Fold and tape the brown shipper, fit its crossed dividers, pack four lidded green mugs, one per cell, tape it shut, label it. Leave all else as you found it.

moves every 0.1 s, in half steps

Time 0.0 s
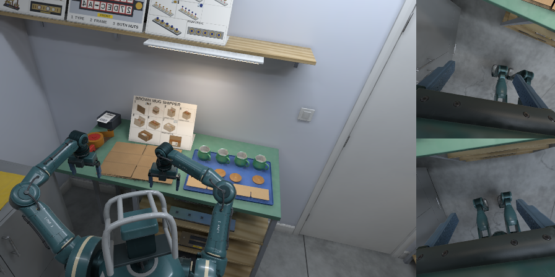C536 R474731461500600500600500490110e536690421 L379735477500600500600500491110e358694407

hold
R500498500 L500498500
R500490500e500490500 L500490500e500490500
R500480500e500478500 L500480500e500478500
R500470500e500468500 L500470500e500468500
R500462500e500462500 L500462500e500462500
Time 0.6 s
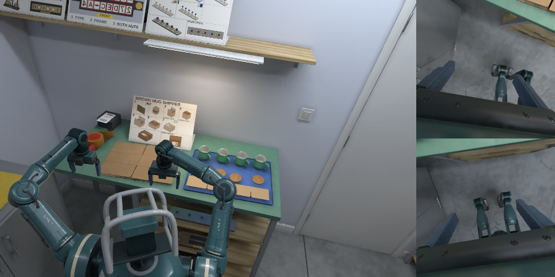C536 R474727461500600500600500490110e536686421 L379732477500600500600500491110e358690407

R500452500e498458500 L500452500e502456500
R500446500e496456499 L500446500e504454501
R500452500e498456500 L500450500e502456500
R500454500e500456500 L500454500e500456500
R500456500e500456500 L500458500e500456500
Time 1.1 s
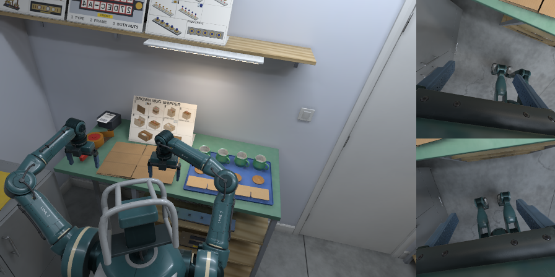C536 R474714461500600500600500490110e535675421 L379718477500600500600500491110e358679407

R500456500e500456500 L500458500e500458500
R500460500e500458500 L500460500e500458500
R500460500e500458500 L500458500e500458500
R500460500e500458500 L500460500e500458500
R500458500e500458500 L500458500e500458500
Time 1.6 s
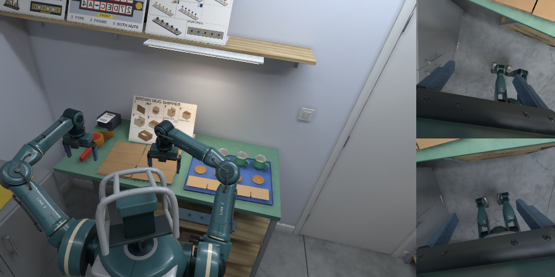C536 R474703461500600500600500490110e535663421 L379707477500600500600500491110e358667407

R500458500e500458500 L500460500e500458500
R500458500e500458500 L500456500e500458500
R500460500e500458500 L500458500e500458500
R500458500e500458500 L500458500e500458500
R500458500e500458500 L500458500e500458500
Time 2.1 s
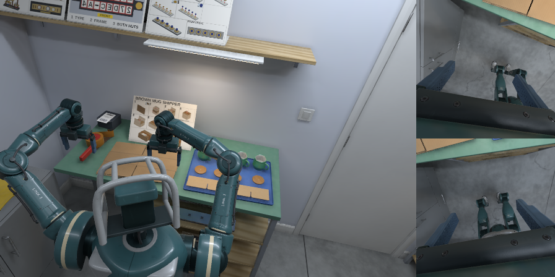C536 R474692461500600500600500490110e535652421 L379696477500600500600500491110e358656407

R500458500e500458500 L500458500e500458500
R500460500e500458500 L500460500e500458500
R500458500e500458500 L500458500e500458500
R500458500e500458500 L500458500e500458500
R500458500e500458500 L500458500e500458500
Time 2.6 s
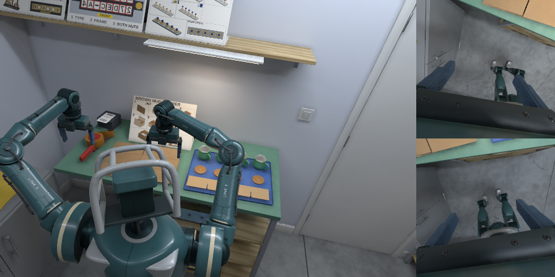C536 R474681461500600500600500490110e535641421 L379685477500600500600500491110e358645407

R500460500e500458500 L500460500e500460500
R500460500e502460500 L500462500e498460500
R500466500e504460503 L500468500e496462499
R500476500e504466503 L500476500e496466499
R500486500e502480500 L500486500e498480500
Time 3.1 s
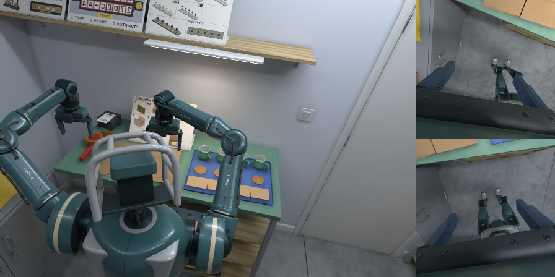C536 R474671461500600500600500490110e536630421 L379676477500600500600500491110e358635407

hold
hold
hold
B500501500
B500504500
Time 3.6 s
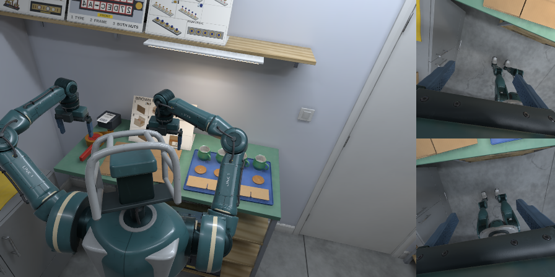C536 R474671461500600500600500490110e536630421 L379675477500600500600500491110e358634407

B501508500
B502512499
B502515499
B502518499
B502521499
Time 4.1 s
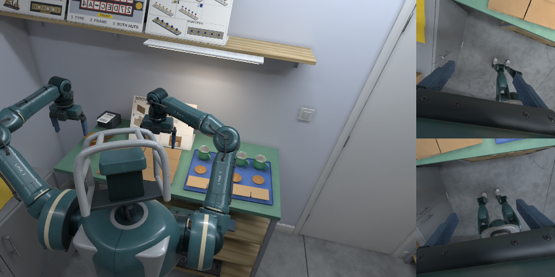C536 R467671463500600500599500490110e529630423 L372675479500600500600500491110e351634409

B502524499
B503527499
B503529499
B504532499
B504534498
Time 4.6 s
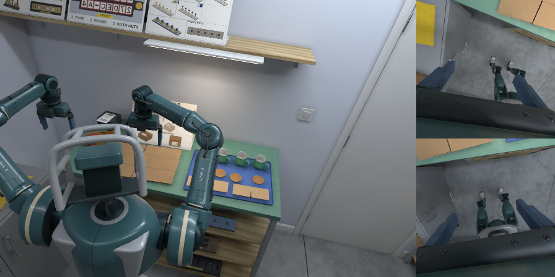C536 R452671466500600500599500489110e515630425 L358675483500600500600500490110e337634412

B504536498
B504537498
B504538499
B504539498
B505540498
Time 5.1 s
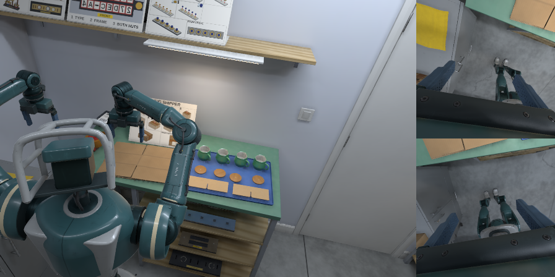C536 R433671470500600500599500489110e496630429 L339675488500600500599500489110e318634417

B505540498
B504540498
B504540498
B504539498
B504538499
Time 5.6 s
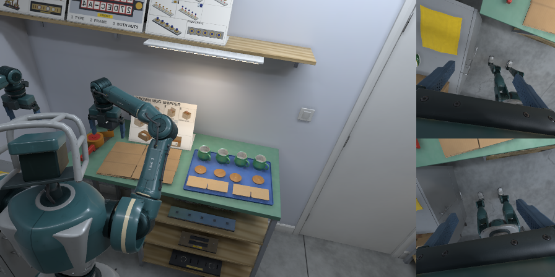C536 R413671474500600500599500488110e476630433 L319675493500600500599500489110e298634423

B504537499
B504535499
B504533498
B504531498
B503528498
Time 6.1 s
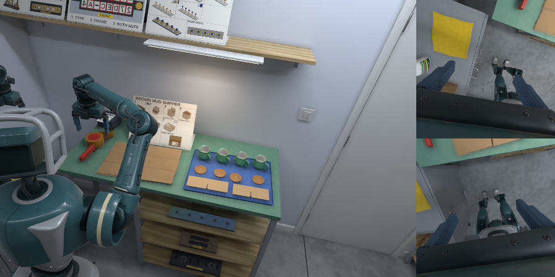C536 R396671479500600500599500487110e458630437 L302675498500600500599500488110e280634427

B503526499
B503523499
B502520499
B502517499
B501514500
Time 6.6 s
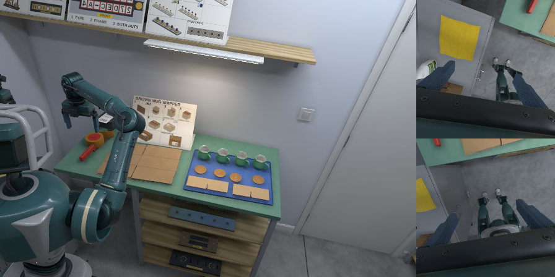C536 R385671481500600500599500487110e447630439 L291675500500600500599500488110e269634431

B501510500
B501506500
hold
hold
hold
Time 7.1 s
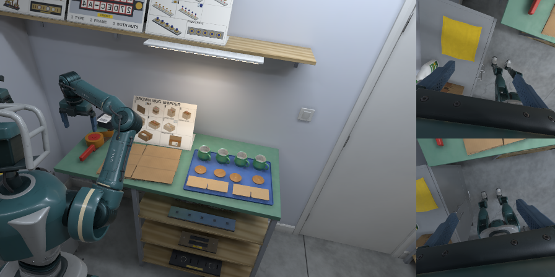C536 R383671482500600500599500487110e444630440 L290675501500600500599500488110e266634431

hold
hold
hold
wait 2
R498502500
R496506501500500502500
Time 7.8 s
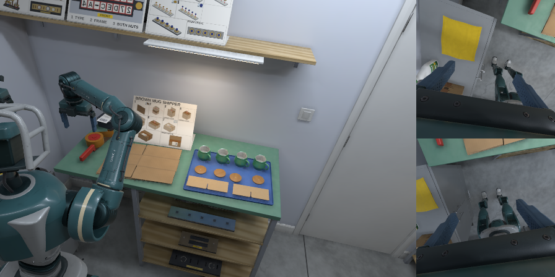C536 R383671482500600500599500487110e444630440 L289675501500600500599500488110e266634431

R491514503499502506500
R485520504496504511500
R479528505495506515500
R473534505495506517500e512530522
R468540507492508521500e514538527
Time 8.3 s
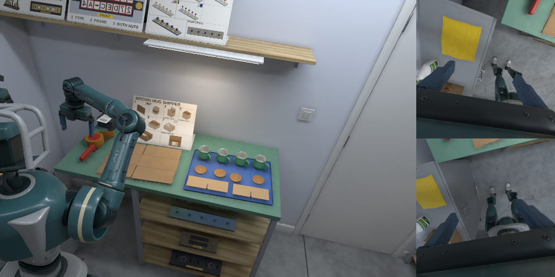C536 R378678483487599497598512483110e446634443 L289675501500600500599500488110e266634431

R462544506490510525500e516544527
R457548503489514529500e518550527
R453550502486516532500e520556528
R449550499484518536500e522564528
R446548497479522537500e524570526
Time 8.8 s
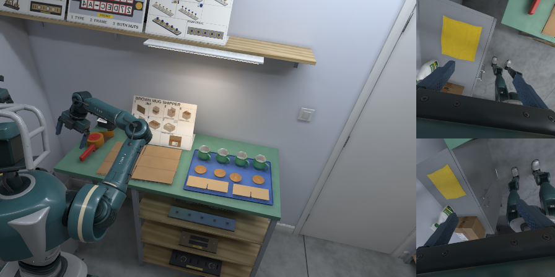C536 R366691483459591488587535466110e451648451 L289675501500600500599500488110e266634431

R444544497477526541500e524576524
R444540497473528542500e527584519
R446536495468532543500e528592515
R448528497464534547500e529598509
R453522500461538548500e528600503
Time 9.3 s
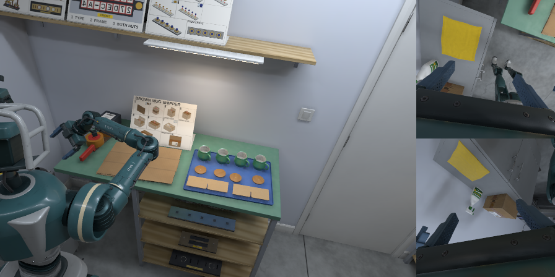C536 R351700483424562483555549432110e457671456 L289675501500600500599500488110e266634431

R461518503457540548500e527600495
R470512507453542547500e527606486
R480510513451542547500e526608478
R493508519449544548500e523606470
R504512525445546549500e525604460
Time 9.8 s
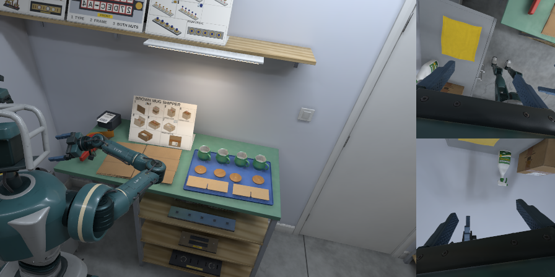C536 R346703486402519500505524403110e464698451 L289675501500600500599500488110e266634431

R519514532443546549500e523600451
R533518534441546547500e520596445
R545524536441546547500e519592436
R557532534441548547500e518586430
R569542534444548545500
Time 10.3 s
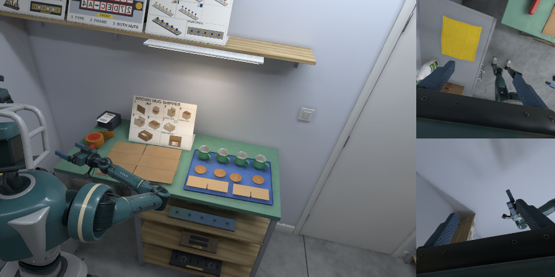C536 R357710495409489541465464413110e470722436 L289675501500600500599500488110e266634431

R580550528446546546500
R587558523446546544500
R593564514448548542500e514550417
R595566504453548541500e514542419
R598570496457546537500e510536417
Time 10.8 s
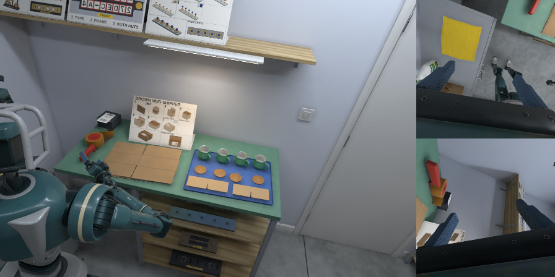C536 R381727499441488580461417459110e475737414 L289675501500600500599500488110e266634431

R598572486460544534500e510530418
R597568478464544532500e509522422
R594568471466544531500e507516426
R589564466471542528500e506510430
R582560461474538524500e505506436
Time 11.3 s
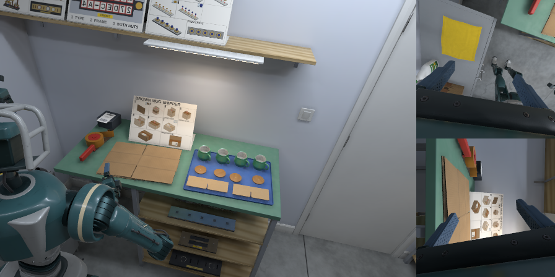C536 R406745492478505597479402501110e477742394 L289675501500600500599500488110e266634431

R574552458478536521500e506502442
R568546457481534517500
R560540457483530515500
R553534460486526512500
R545528465488522510500
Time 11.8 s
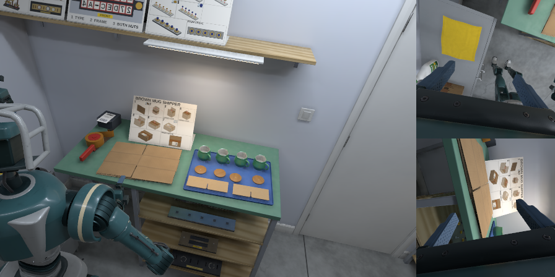C536 R423756481503520598496402520110e479742380 L289675501500600500599500488110e266634431

R538522470490518509500
R528516476493516507500
R521512481495512503500
R512508490496506501500
R505504495e504498503
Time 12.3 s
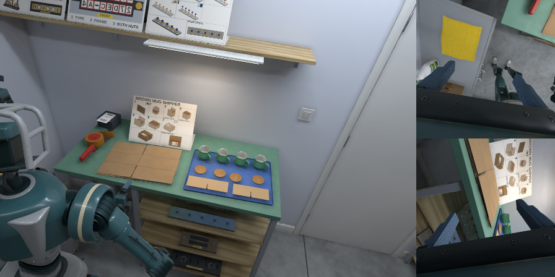C536 R429759476512526596503403526110e479741374 L289675501500600500599500488110e266634431

R500500500500502500500e503500505
hold
R500500500
hold
hold
L494500497
